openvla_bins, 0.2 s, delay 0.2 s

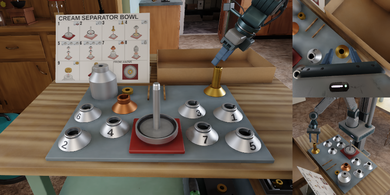R 257 -134 721, -33 58 74, 71 -37 60, 52. Base. Camera 393, -3 -87 -50

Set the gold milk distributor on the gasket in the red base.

128 136 133 128 128 128 120 128 128 128
